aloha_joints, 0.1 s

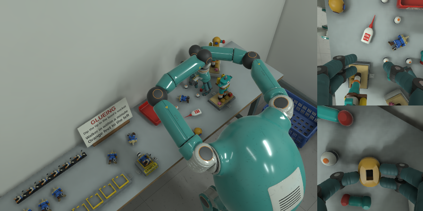R joints 114 48 -77 68 -87 88 -81, 633 -144 14, -1 -1 -100, 59 -81 0, 29, tips 0 -25 129, 12 22 130, -12 22 130. L joints 135 38 -72 92 -72 97 96, 449 -43 180, 0 0 -100, 99 16 0, 44, tips 0 31 146, 12 -30 147, -12 -30 147. Torso joints 337. Base. Camera -365 696 1475, 52 -31 -80, -54 -84 -3
[2.364, 0.662, -1.254, 1.614, -1.249, 1.699, 1.670, 0.35, 0.000, 0.031, 0.146, 0.012, -0.030, 0.147, -0.012, -0.030, 0.147, 1.990, 0.842, -1.341, 1.190, -1.524, 1.540, -1.413, 0.23, 0.000, -0.025, 0.129, 0.012, 0.022, 0.130, -0.012, 0.022, 0.130, 0.337, 0.000, 0.000, 0.000]

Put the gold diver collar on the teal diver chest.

[2.364, 0.662, -1.254, 1.614, -1.249, 1.699, 1.670, 0.35, 0.000, 0.031, 0.146, 0.012, -0.030, 0.147, -0.012, -0.030, 0.147, 2.028, 0.851, -1.325, 1.187, -1.505, 1.586, -1.415, 0.11, 0.000, -0.020, 0.128, 0.012, 0.018, 0.129, -0.012, 0.018, 0.129, 0.337, 0.000, 0.000, 0.000]
